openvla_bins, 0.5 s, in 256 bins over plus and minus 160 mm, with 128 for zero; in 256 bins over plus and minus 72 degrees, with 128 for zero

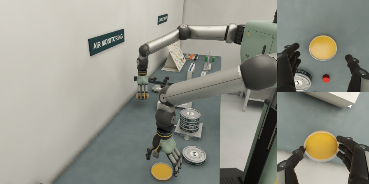R 28 16 1336, 1 91 42, 2 42 -91, 84, tips 0 -55 145, 23 42 147, 0 47 147, -23 42 147. L 102 300 816, 1 90 43, -86 -22 47, 117, tips 0 69 145, 23 -67 147, 0 -67 147, -23 -67 147. Base. Camera 681, -1 -90 -43

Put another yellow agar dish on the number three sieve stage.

169 119 41 128 128 128 140 128 128 128 128 128 128 128 128 128 128 128 128 128 128 128 128 128 128 239 128 128 128 128 128 128 128 128 128 128 128 128 128 128 128
